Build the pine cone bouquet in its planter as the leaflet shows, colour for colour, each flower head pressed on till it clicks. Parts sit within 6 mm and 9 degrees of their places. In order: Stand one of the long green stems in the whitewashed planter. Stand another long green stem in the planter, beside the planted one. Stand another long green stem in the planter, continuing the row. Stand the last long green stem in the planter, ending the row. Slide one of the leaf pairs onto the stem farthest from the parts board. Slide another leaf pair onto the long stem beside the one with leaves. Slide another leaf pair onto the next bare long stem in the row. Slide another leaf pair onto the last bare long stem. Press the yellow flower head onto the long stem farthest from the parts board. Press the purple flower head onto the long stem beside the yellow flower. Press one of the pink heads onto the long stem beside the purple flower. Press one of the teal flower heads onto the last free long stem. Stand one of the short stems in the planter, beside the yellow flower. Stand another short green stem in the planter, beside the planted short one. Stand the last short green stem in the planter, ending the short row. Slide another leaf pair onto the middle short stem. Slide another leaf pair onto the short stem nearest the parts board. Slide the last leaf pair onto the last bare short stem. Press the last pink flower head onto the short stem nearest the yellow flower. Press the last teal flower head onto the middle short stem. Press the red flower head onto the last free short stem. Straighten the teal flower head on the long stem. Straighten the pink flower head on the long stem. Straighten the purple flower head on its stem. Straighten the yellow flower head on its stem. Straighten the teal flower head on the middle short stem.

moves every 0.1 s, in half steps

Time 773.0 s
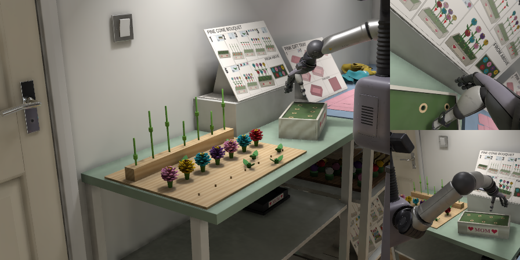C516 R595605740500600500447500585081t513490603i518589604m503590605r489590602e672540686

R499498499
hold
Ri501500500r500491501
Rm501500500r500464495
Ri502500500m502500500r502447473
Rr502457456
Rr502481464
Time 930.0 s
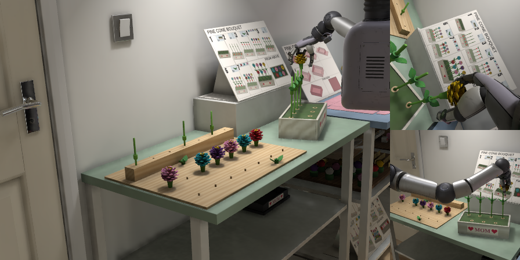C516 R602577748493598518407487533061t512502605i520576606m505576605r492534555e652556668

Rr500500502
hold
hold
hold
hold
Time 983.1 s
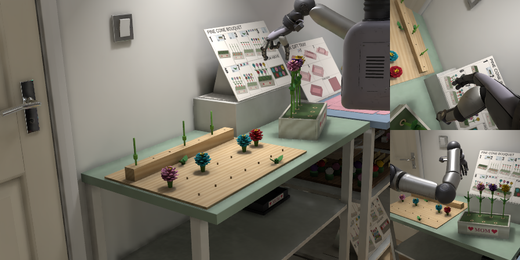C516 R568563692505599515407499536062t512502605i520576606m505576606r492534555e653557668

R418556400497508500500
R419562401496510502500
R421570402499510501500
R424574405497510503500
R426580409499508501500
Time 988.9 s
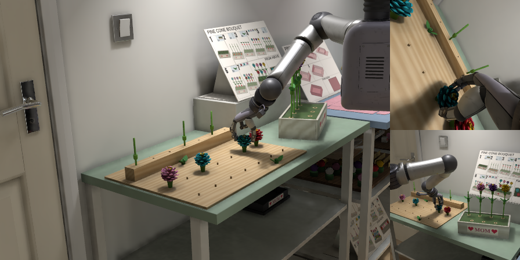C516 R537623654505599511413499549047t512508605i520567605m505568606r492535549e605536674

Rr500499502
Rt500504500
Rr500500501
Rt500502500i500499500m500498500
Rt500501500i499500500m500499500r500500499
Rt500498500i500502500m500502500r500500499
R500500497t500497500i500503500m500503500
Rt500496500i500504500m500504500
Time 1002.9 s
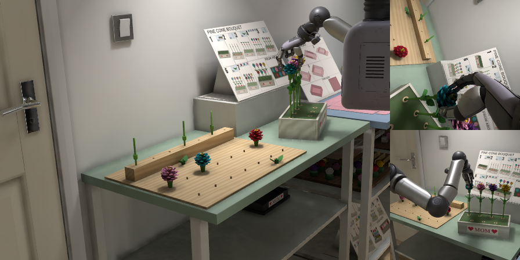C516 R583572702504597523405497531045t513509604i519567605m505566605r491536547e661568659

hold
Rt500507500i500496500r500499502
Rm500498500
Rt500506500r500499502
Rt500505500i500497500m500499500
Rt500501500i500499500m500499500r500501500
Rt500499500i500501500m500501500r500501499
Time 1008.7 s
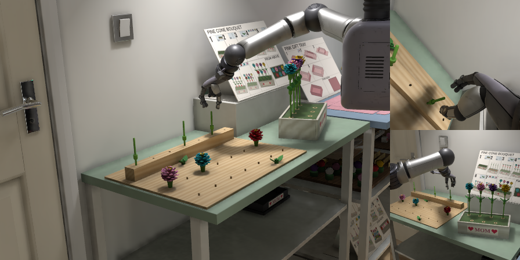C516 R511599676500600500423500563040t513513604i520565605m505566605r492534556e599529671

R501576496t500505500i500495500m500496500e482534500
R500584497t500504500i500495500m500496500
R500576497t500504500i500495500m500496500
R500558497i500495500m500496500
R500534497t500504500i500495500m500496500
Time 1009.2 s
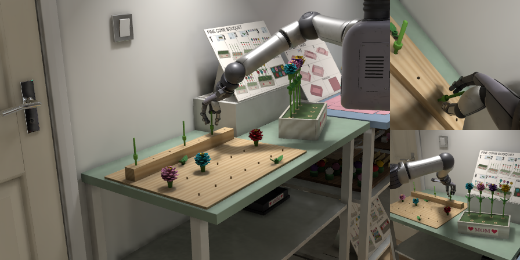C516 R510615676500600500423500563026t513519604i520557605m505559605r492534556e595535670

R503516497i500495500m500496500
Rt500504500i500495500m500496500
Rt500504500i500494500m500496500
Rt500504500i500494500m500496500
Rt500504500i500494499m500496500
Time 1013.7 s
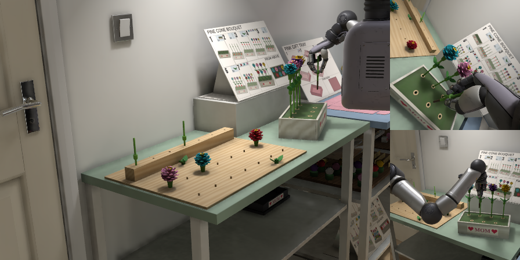C516 R611580714500600499407500536006t512528604i520545605m505548605r492535550e665572653

R527564610501496499500
R514566593
R502566569
R494558543
R490546520
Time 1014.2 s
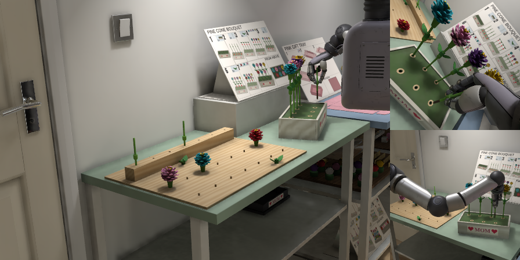C516 R614593733500600499406500534006t512528605i521545606m505548605r492535549e660567660

R492528506
Rt502505498
R497502500r500500501
hold
Rt502505499
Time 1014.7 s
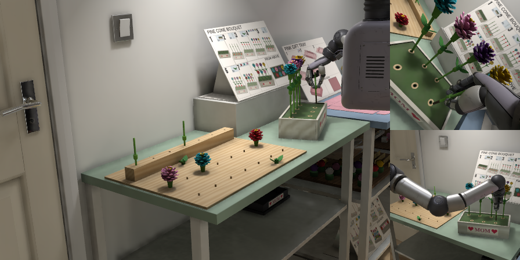C516 R613597734500600499406500534006t512528604i521545606m505548605r492535550e660567660

hold
hold
hold
hold
R497498497
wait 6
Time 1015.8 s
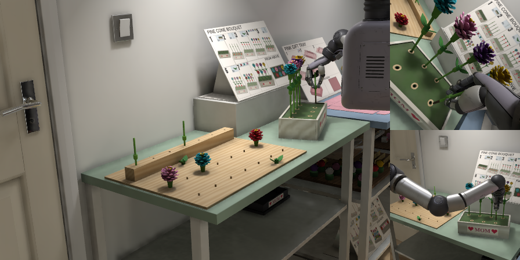C516 R613597734500600499406500534006t513528604i521545606m505548605r492535550e660567660

R498510496502500504500e497516495
R500522494503500508500
R500536494
R498540496
R499540499
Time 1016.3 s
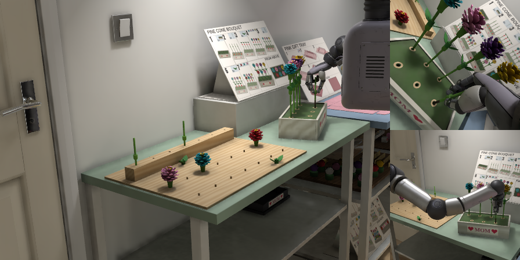C516 R613602733497600501406497534006t513528604i521545606m505548605r492535550e660571658

R499538499
R499532499
R500528497
R499522499
R499518499
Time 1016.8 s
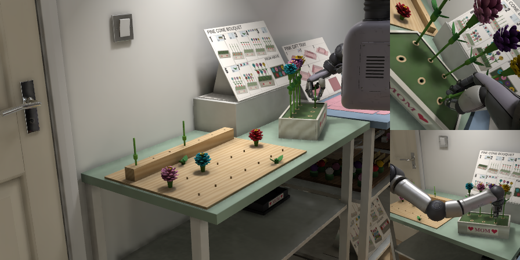C516 R613609733497600501406497534006t513528604i521545606m505548605r492535550e660573657

R499512499
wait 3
Rt501503499i499498499
Rt500501500i500499500m500499500
Rt500498500i500502500m500502500
Rt500497500i500503500m500503500
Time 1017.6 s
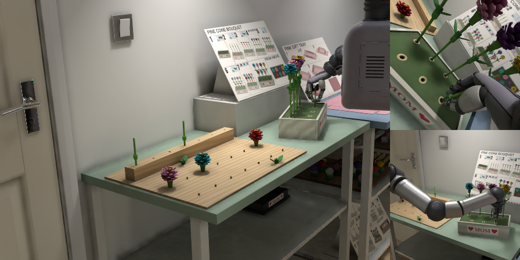C516 R613610733497600501406496534009t512526605i521546606m505549605r492535550e659573657

Rt500496500i500504500m500505500
Rt500494500i500511500m500507500r500500501
Rt500497500r500499503
Ri499506499r500499504
hold
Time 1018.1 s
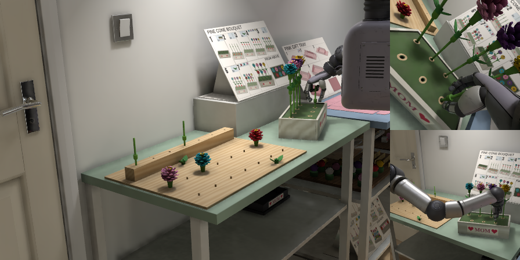C516 R613610733497600501406497534022t512521605i520556605m505556605r492534553e659573657

Rr500500502
hold
Rr500500501
hold
hold
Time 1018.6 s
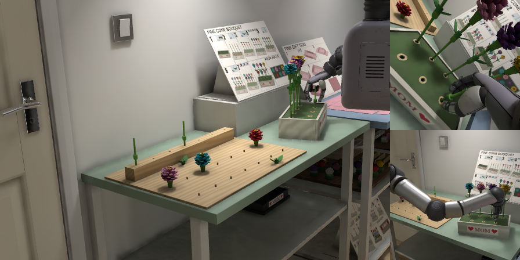C516 R613610733497600501406497534023t512521605i520557605m505556605r492534555e659573657

hold
R499480499t500492500i500508500m500509500e497500503
R499460499t500491500i500510500m500510500e497494506
R497430497e500484508
R498410490e505476510
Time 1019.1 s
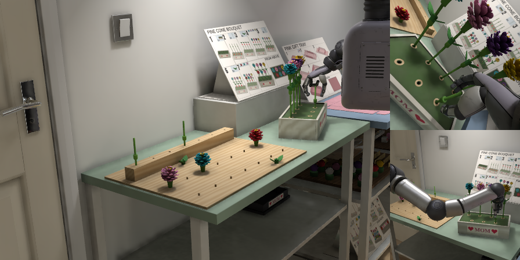C516 R613603733496600501406496534040t512513605i520566605m505566605r492534555e659572658

R498402460e519490490
R494402425e531506471
R490408397500502500500e537520458
R485412385e534522456
R479414379499504499500e529518462
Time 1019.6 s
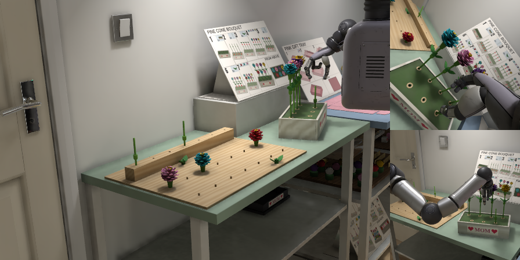C516 R611584717496600502406496535041t512513605i520567605m505566605r492534555e665573652

R474416380e521512471
R468418380497504500500e515506481
R464418382497504500500e508500491
R458418385497504500500e502492504
R453418385499504499500e494484519
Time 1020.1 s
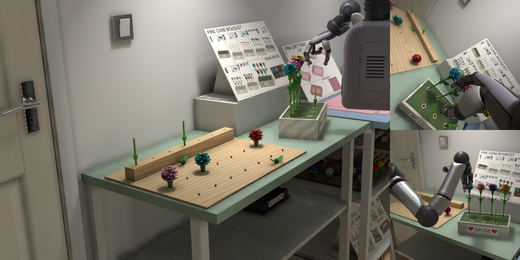C516 R605567693497600501408497538041t512513605i520567605m505566605r492534555e668574648

R446418387499506499500e497466527
R439418389e495448539
R432422393497506500500e486434549
R426424396497506500500
R418426400499508501500
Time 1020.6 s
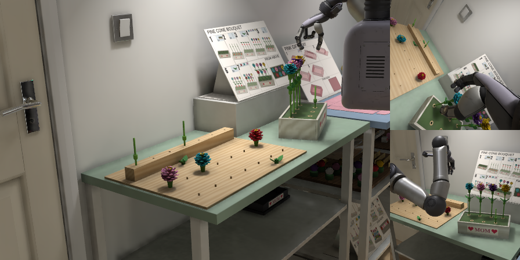C516 R593550671498600501409497542041t512513605i520567605m505566605r492534555e666564657

R412428403500508500500
R404434406500508500500
R397438411499508499500
R389444420497508500500
R383450427497508500500
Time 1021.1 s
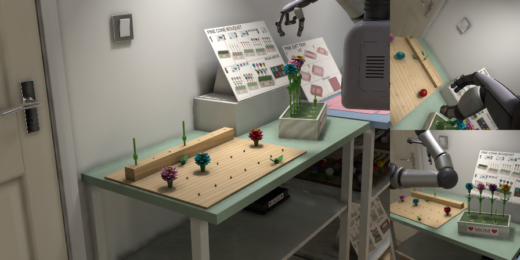C516 R573537652498600501412498548041t512513605i520567605m505566605r492534555e648541671

R373458435499508501500
R368466444500510500500
R363478452500510500500
R359488462500510500500
R357504471500508500500
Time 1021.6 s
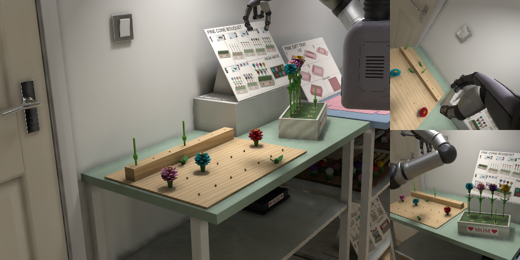C516 R545532642500600500416500554041t512513605i520567605m505566605r492534555e623520672

R356516481501508501500
R359532492501506501500
R363544500501506501500
R369558509499506501500e408506474
R375570514499506501500e412518475
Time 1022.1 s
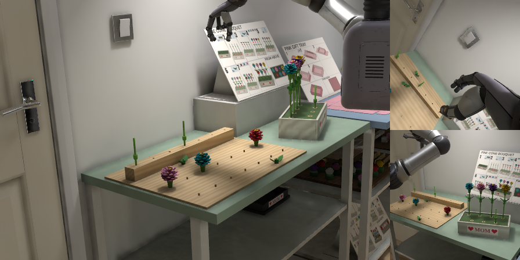C516 R517540640500600500418500558041t512513605i520567605m505566605r492534555e601513666

R383584519500506503500e418528478
R392596522501506501500e427532477
R405608522e434542481
R418616523501504501500e441548482
R430624521501504501500e451552486
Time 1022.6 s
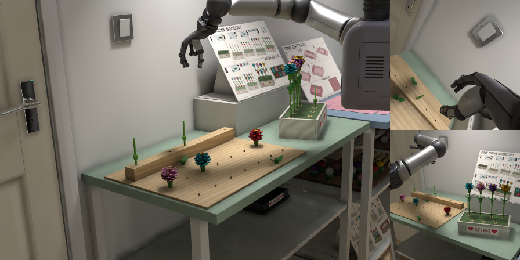C516 R495561644500600500421500561041t512513605i520567605m505566605r492534555e585520661

R444632520501504501500e455556487
R458636516e463558491
R470636513501502501500e471560493
R481626510501502501500e478554494
R490612505e481550494
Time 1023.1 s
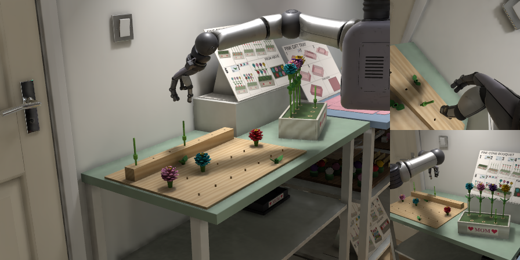C516 R487588647500600500422500563041t512513605i520567605m505566605r492534555e577532658

R496586502e490538496
R500564500e491532498
R501536499e496518499
hold
hold
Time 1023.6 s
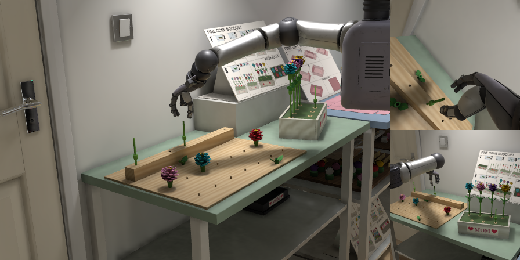C516 R487599648500600500422500563041t512513605i520567605m505566605r492534555e575538658

hold
R501498499
hold
hold
hold
hold
R503498497
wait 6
R503522497500502500500t500506500i500495500m500495500
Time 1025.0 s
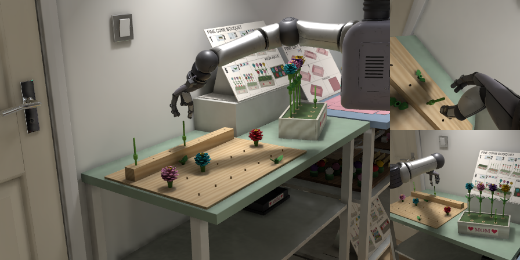C516 R487599648500600500422500563041t512513605i520566605m505566605r492534555e576538658

R503548497
R501576496499502499500t500506500i500495500m500495500
R500586497t500505500i500495500m500495500
R501576496t500504500i500496500m500495500
R503558497t500504500i500496500m500495500
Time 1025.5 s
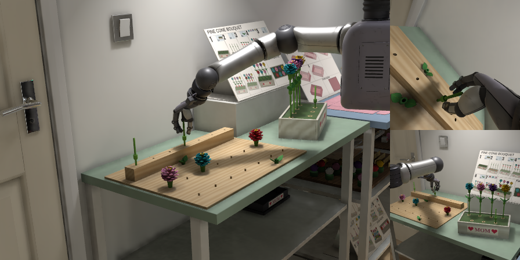C516 R487614647501600499423501564024t512521605i520558605m505558605r492534555e573543656

R503534497t500505500i500496500m500495500e496526496
Ri500496500m500495500e499518499
Rt500504500i500495500m500495500
Rt500505500i500495500m500495500
R501498499t500505500i500495500m500495500
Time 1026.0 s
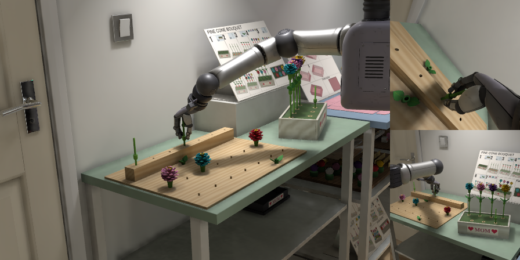C516 R487617647500600499423501564011t513528605i520552605m505550606r492534555e573547656

Rt500505500i500495500m500495500
Ri500495500m500494500
Rt500500499i500500499m500494500
Rt501506498i500498499m500499499
Rt501508497i499498499m500500498r500500498
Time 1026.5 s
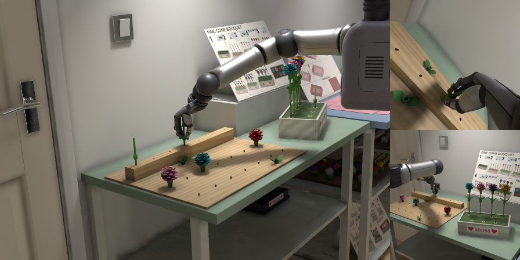C516 R487617647500600499423501564007t513528605i520550605m505545606r492534555e573547656

Rt500507498
Ri499496499r500500497
Rt500505499
Rr500501498
hold
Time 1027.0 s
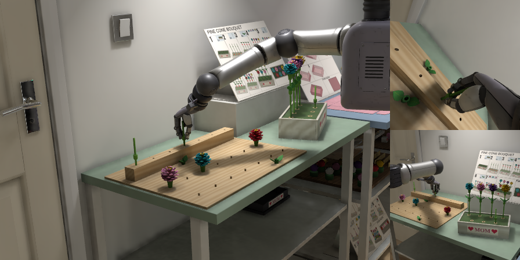C516 R487617647500600499423501564006t512530605i520550606m505547605r492535551e573547656

R501496499
R501482499
R501466499
R500440500
R504418498
R527400503
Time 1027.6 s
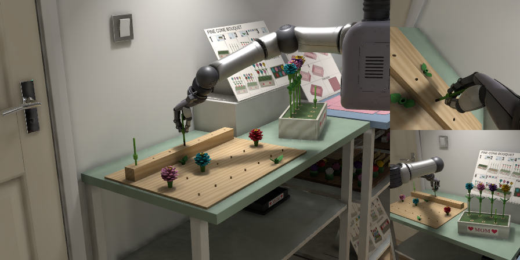C516 R487611647500600499423501564006t512530605i520550606m505547605r492535551e574542657

R554392506500498500500e556446542
R586398512500496500500e585452558
R606410517
R620424522500494500500t501506499r500500499
R626432524t501506498i499495498m500498499
